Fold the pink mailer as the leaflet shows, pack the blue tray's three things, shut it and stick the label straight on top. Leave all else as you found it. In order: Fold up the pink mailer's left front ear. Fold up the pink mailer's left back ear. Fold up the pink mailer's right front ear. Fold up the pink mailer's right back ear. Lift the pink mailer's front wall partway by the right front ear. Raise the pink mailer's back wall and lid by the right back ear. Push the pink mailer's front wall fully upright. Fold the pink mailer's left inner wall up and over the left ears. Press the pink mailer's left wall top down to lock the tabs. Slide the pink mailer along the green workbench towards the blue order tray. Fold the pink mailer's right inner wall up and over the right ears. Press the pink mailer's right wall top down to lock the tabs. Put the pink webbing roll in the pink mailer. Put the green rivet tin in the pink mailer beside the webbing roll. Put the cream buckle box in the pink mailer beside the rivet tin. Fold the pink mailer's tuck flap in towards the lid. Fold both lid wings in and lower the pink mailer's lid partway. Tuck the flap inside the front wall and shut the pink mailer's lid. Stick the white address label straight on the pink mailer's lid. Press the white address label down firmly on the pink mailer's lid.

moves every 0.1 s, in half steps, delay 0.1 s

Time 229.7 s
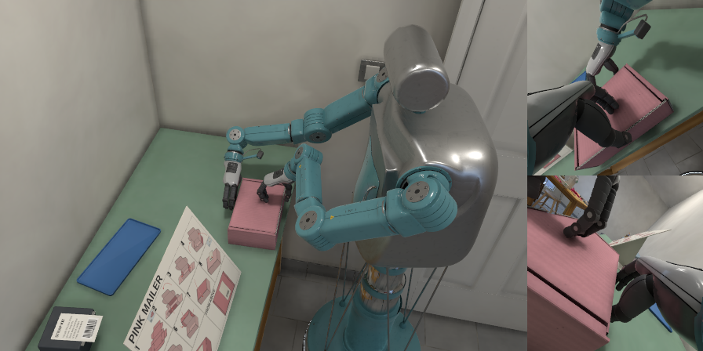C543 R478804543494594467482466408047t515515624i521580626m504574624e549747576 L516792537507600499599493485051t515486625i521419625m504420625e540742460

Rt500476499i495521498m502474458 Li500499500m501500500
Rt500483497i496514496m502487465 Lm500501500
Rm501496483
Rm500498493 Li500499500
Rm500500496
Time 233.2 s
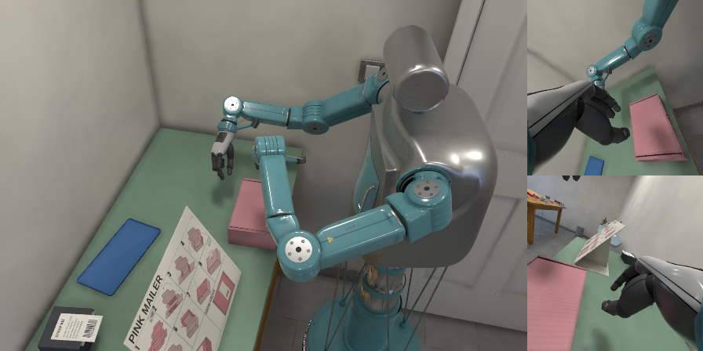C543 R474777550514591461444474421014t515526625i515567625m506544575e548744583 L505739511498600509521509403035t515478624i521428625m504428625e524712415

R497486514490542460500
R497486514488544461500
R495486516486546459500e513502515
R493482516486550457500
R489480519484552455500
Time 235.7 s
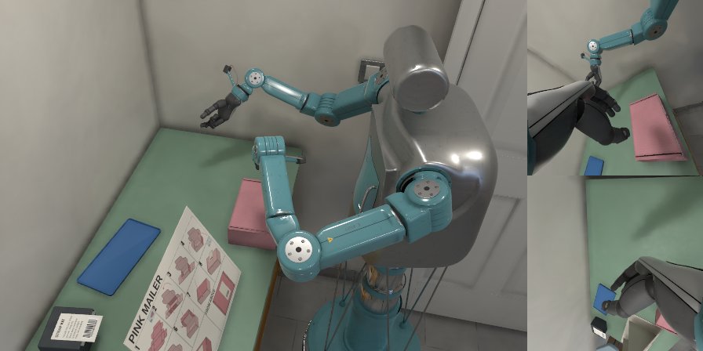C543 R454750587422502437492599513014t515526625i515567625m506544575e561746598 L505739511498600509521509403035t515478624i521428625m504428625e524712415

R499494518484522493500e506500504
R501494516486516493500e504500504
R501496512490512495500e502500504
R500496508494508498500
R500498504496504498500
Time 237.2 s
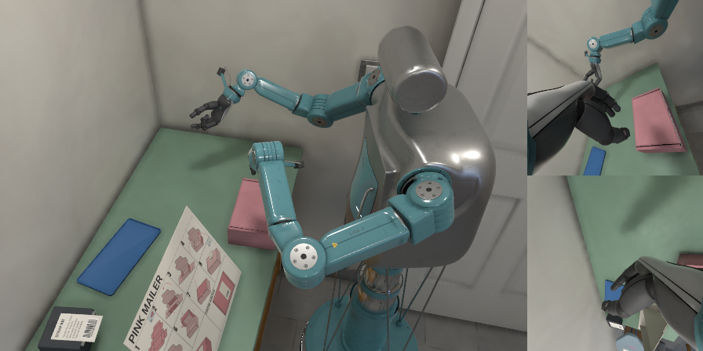C543 R445748580416500445500600500014t515526625i515567625m506544575e555746596 L501739503497600509528509404035t515478624i521428625m504428625e526712410

R500500500 B518504559
B521505566
B523505571
B523506574
B523506576
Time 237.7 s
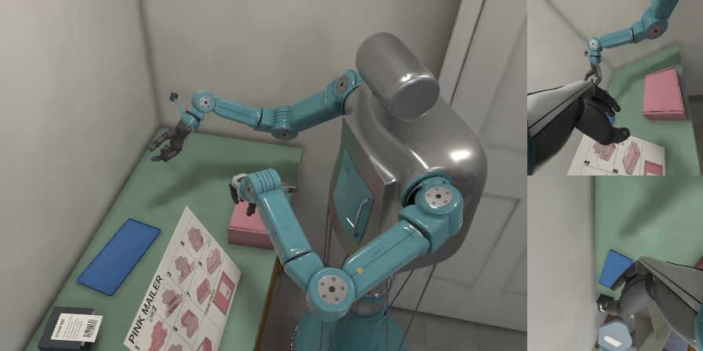C543 R415748529434500424500600500014t515526625i515567625m506544575e515746573 L490739470495600508553509416035t515478624i521428625m504428625e541712387

B523506576
B523506574
B522505570
B520504564
B518504556
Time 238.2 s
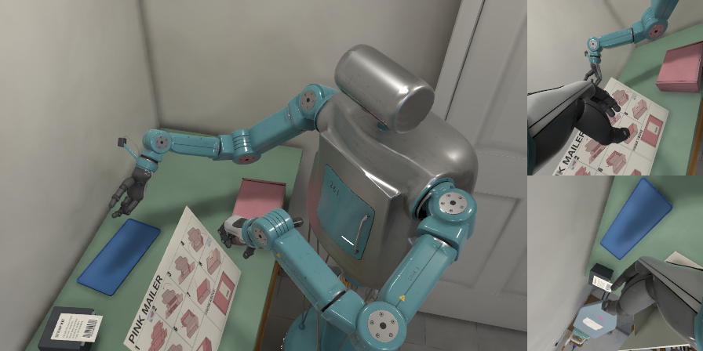C543 R402748476456500410500600500014t515526625i515567625m506544575e490746547 L490739439493600506573509432035t515478624i521428625m504428625e558712372

B515504548
B512503539
B509502528
B505501516
hold
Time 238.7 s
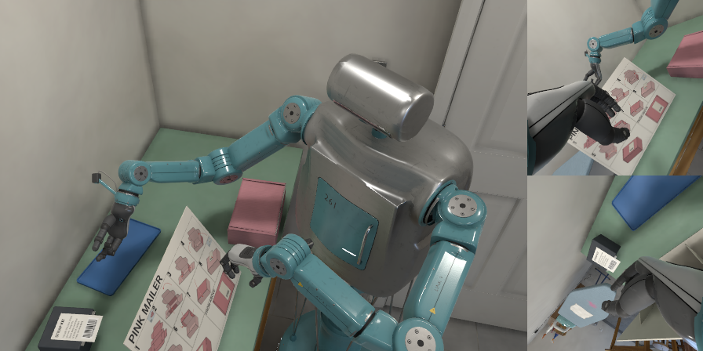C543 R401748444470500405500600500014t515526625i515567625m506544575e475746525 L493739420492600505582509444035t515478624i521428625m504428625e572712364

hold
hold
hold
hold
R500502500 L500502500
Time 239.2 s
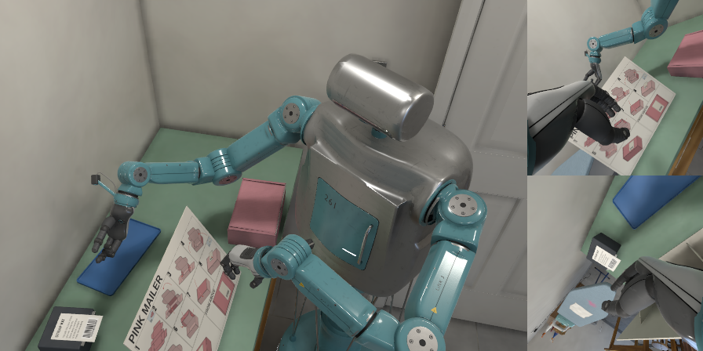C543 R401748443470500405500600500014t515526625i515567625m506544575e475746523 L493739420492600505582509444035t515478624i521428625m504428625e573712363

R500510500e501512496 L500510500e499518502
R500524500e502528491 L500522500e496538502
R498538499e502544488 L498536499e493554502
R498546499e502552488 L498546499e494560500
R500554500e503556490 L500556500e494566500
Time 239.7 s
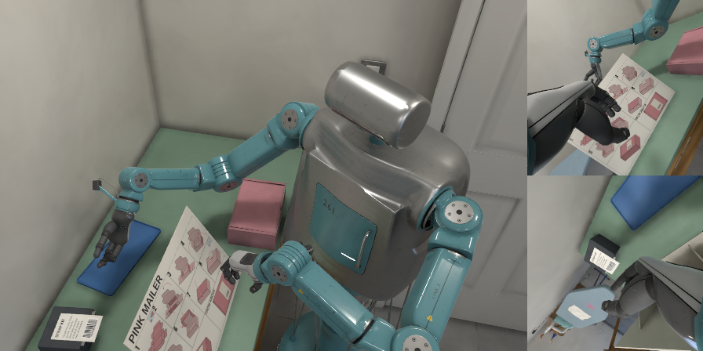C543 R401754443470500405500600500014t515526625i515567625m506544575e475752522 L493745419492600505582509444035t515478624i521428625m504428625e573719364

R500554500e502554491 L500552500e494562500
R500546500e501550493 L500546500e493556499
R501542498e500548494 L500542500501500498500e493550496
R500542500501500498500e500548494 L500542500e493550496
R500542500e498548493 L500540500e493550496
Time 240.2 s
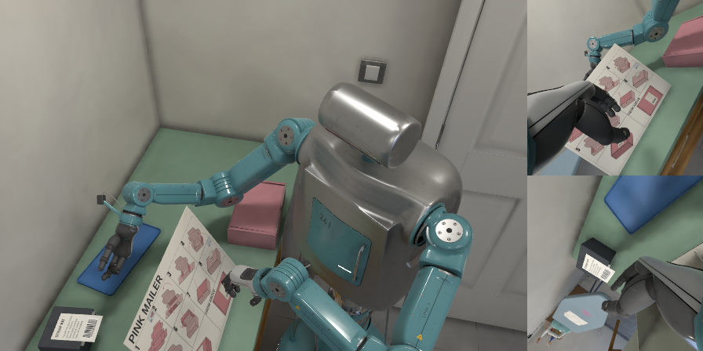C543 R401769443470501405501600500014t515526625i515567625m506544575e476768520 L493759419493600506582509444035t515478624i521428625m504428625e571738363

R498540499e498548496 L500540500e493550496
R500540500e498548496 L500540500e491550495
R500540500e500550494 L500542500e491550495
R500542500e500550494 L500542500e491552495
R500540500e500550494 L500540500e490552497
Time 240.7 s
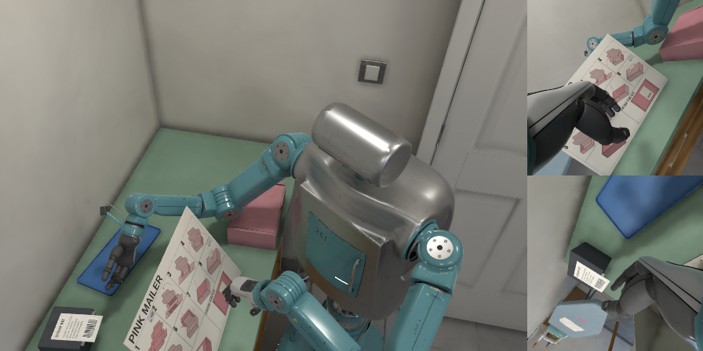C543 R401780443470501405501600501014t515526625i515567625m506544575e475782518 L493770419493600506582509444035t515478624i521428625m504428625e569752362

R500536500e500550494 L500538500e488550495
R497502500500500500500 L494500500e500498500
hold
L497510497
hold
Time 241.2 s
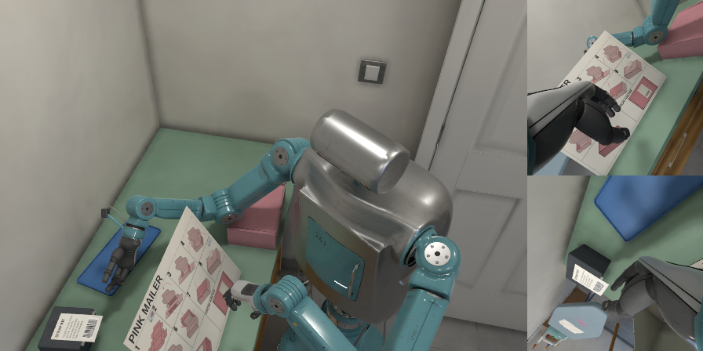C543 R401780444470501405500600501014t515526625i515567625m506544575e475783518 L494772419493600506582509444035t515478624i521428625m504428625e568754362

hold
R497502500
R497502500500500500500e495494515
Re492490525
Re491488529
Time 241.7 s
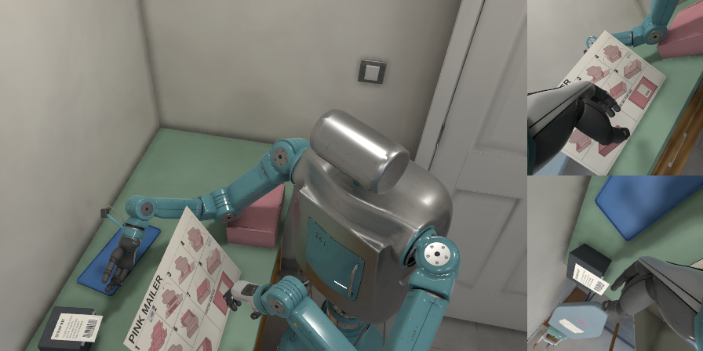C543 R400781443470501405500600501014t515526625i515567625m506544575e474782521 L493772419493600506583509444035t515478624i521428625m504428625e568754362

hold
hold
hold
hold
R500500500
Re492488522
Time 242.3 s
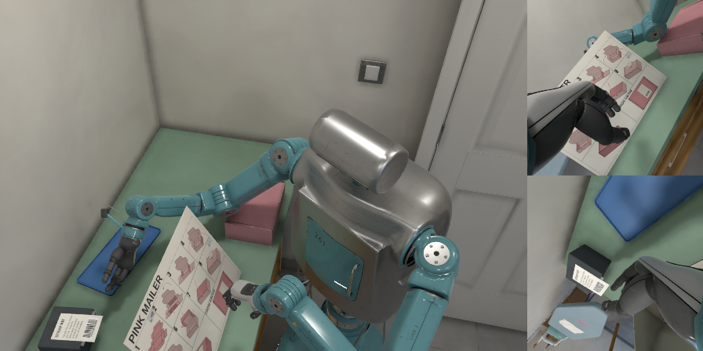C543 R400781444470501405500600501014t515526625i515567625m506544575e474781523 L493772419493600506582509444035t515478624i521428625m504428625e568754362

Re482472545
Re476462556
Re477456554
Re477452549
Re477448543
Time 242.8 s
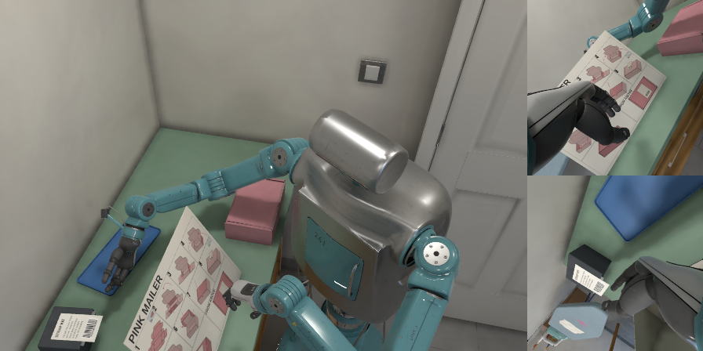C543 R400781444470501405500600501014t515526625i515567625m506544575e469774533 L493772419493600506582509444035t515478624i521428625m504428625e568754362

Re478446539
Re478446532
Re483456523
hold
hold
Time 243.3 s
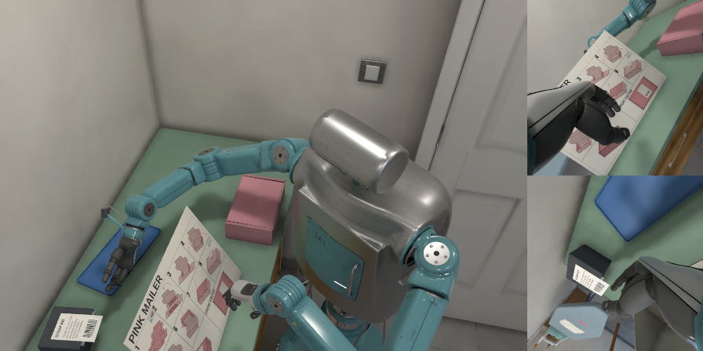C543 R400781444469501405500600501014t515526625i515567625m506544575e463760543 L493772419493600506582509444035t515478624i521428625m504428625e568754362

hold
R503516487t500501500i500499500
R505532473
R509538465
R509536465
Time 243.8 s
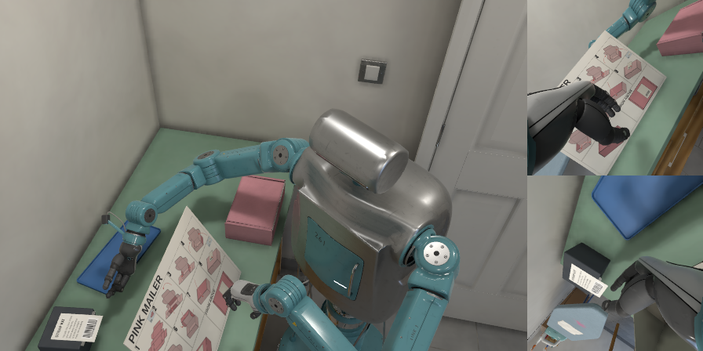C543 R401785440470501405500600501013t515527625i515566626m506544575e463762540 L493772419493600506583509444035t515478624i521428625m504428625e568754362

R507536467
R507536467
R507538467498502499500
R507534470
R503520481
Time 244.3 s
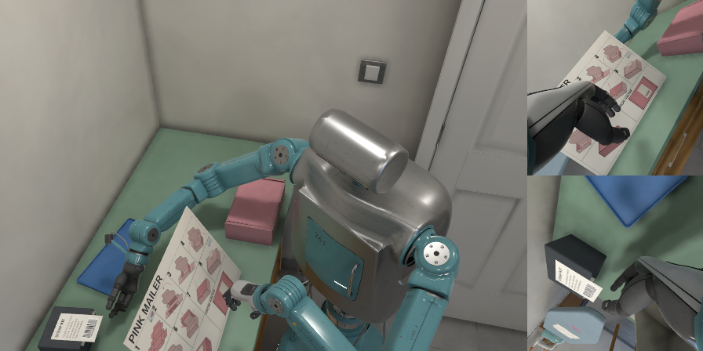C543 R403795431469500405500600500012t515527625i515566625m506544575e464768532 L493772419493600506583509444035t515478624i521428625m504428625e568754362

R501508493
hold
R502500501
R498500499
R488500495
R479500490
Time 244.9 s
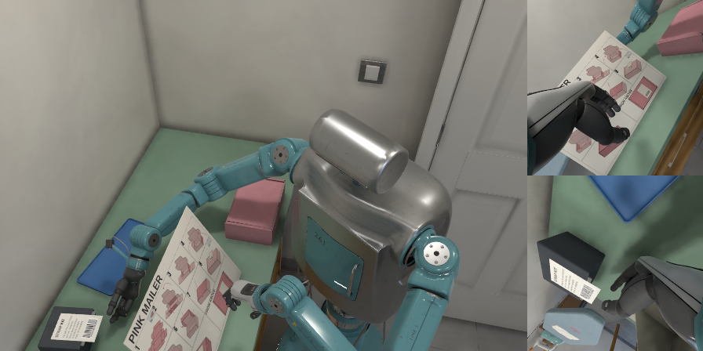C543 R403796429469500405500600500012t515527625i515566625m506544575e465770530 L493772419493600506582509444035t515478624i521428625m504428625e568754362

R475502486
R475500484
R475500486
R476502488
R485500493
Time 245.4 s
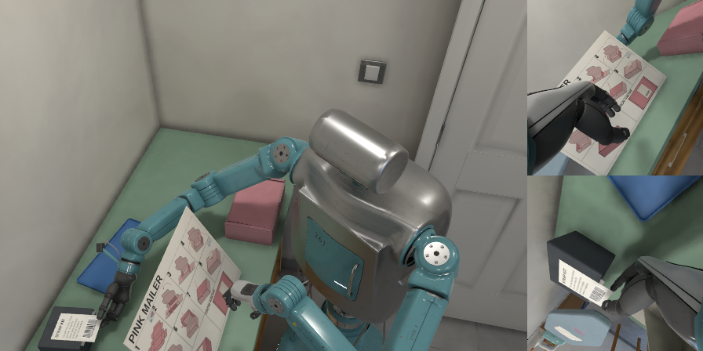C543 R397796426469500405500600500012t515527625i515566625m506544575e463769523 L493772419493600506583509444035t515478624i521428625m504428625e568754362

R495500496
hold
hold
Rt500506500i500495500
hold
Rt500506500i500494500
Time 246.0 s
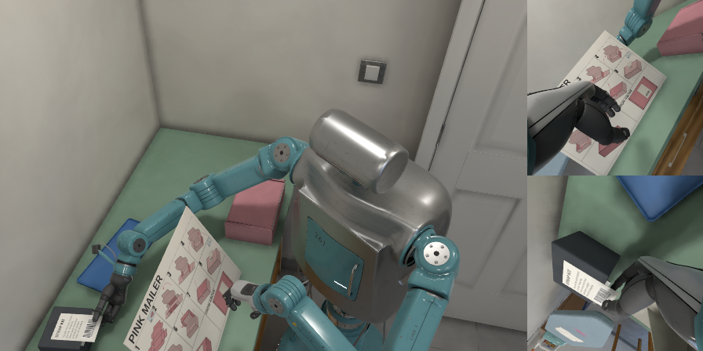C543 R395796425469500405500600500009t515530625i515564626m506544575e462769520 L493772419493600506582509444035t515478624i521428625m504428625e568754362

Rt500505500i501494500
Rt500505500i501494500
Rt500505500i501494500
Rt499505500i500494500
Rt499506500i500495500
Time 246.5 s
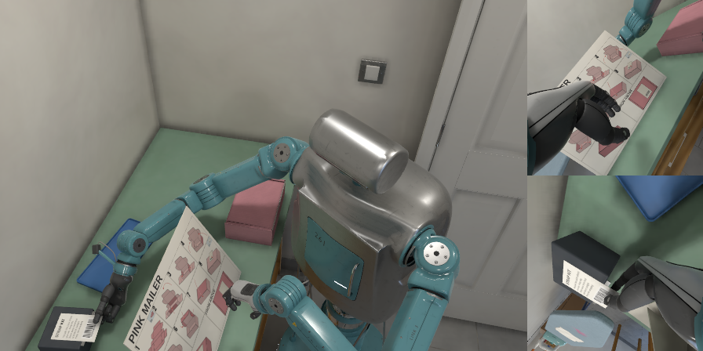C543 R395796425469500405500600500000t516537625i516556626m506544575e462769520 L493772419493600506582509444035t515478624i521428625m504428625e568754362

Rt500504499i501496499
Rt501508497i502492497m500500498
Rt501512495i502487495m500500497
Rt501513494i502486494m500500497
Rt501513495m500500497
Rm500500497
Rm500500497
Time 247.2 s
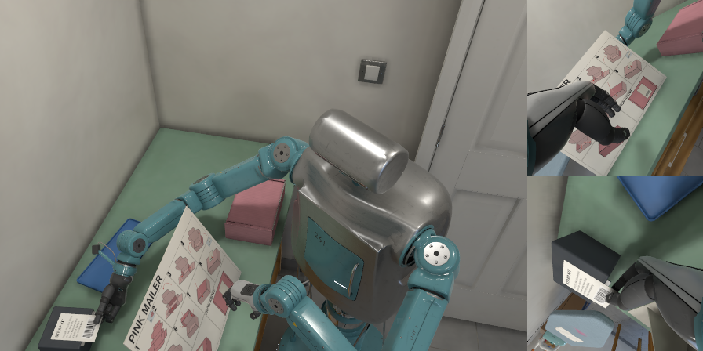C543 R395796424469500405500600500000t515541624i517551625m506544570e462769520 L493772419493600506583509444035t515478624i521428625m504428625e568754362

Rm500500497
Rm500500497
hold
R500496503m500500497
R500486503
